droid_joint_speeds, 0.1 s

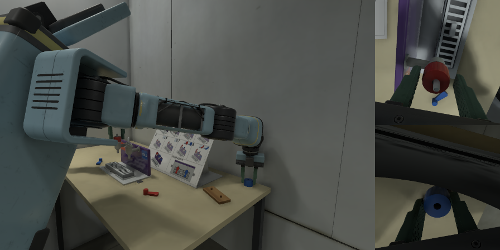R joints 105 49 -88 40 91 -76 -11, 596 -559 22, 1 0 -100, 3 -100 0, 36. L joints 118 24 -86 93 89 -93 -48, 524 81 168, 0 -1 -100, -89 45 -1, 48. Torso joints 378. Base. Camera -263 -608 376, 92 36 -14, 37 -93 1

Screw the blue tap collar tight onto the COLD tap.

[0.00, -0.01, 0.00, -0.01, 0.00, 0.00, 0.00, 0.79, -0.03, 0.02, 0.04, 0.04, -0.04, -0.03, 2.14, 0.56, 0.001, 0.000, 0.000, 0.00]
